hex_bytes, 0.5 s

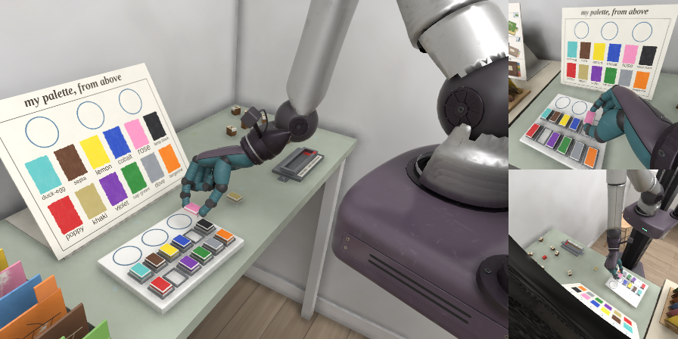R -80 418 575, -34 80 -50, -83 0 56, 13, tips 15 27 124, 15 66 125, 6 44 63, -10 42 57, -22 42 52. Base. Camera 496, 3 50 86, 100 -6 0

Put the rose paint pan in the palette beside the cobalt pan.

7897D39177E37F382AFFF80080080080080080080080A7F48008008007FB8037F2800800800
